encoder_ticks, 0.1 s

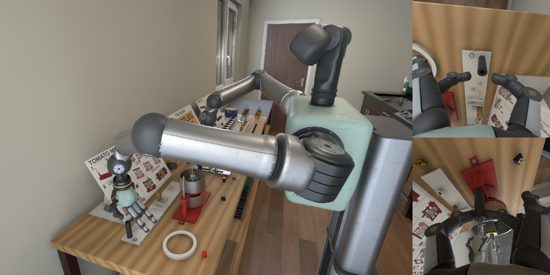R joints 117 52 -124 117 -52 15 -10, 496 -186 161, 6 33 -94, -97 25 2, 13, tips 0 -19 129, 23 78 145, 0 12 130, -23 78 145. L joints 103 16 -127 69 -62 23 -35, 647 170 88, 0 0 -100, 100 0 0, 34, tips 0 27 129, 23 -98 134, 0 -25 130, -23 -100 131. Torso joints 810. Base. Camera 154 705 676, 31 -88 -36, -94 -33 1
3381,2638,635,3376,1452,2214,1934,13,0,-19,129,23,78,145,0,12,130,-23,78,145,3217,2230,603,2831,1338,2305,1645,34,0,27,129,23,-98,134,0,-25,130,-23,-100,131,810,0,0,2048

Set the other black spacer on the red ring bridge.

3380,2638,635,3375,1453,2215,1933,0,0,-13,126,23,78,145,0,2,125,-23,78,145,3200,2223,600,2817,1348,2299,1644,34,0,27,129,23,-102,129,0,-25,130,-23,-103,128,810,0,0,2048
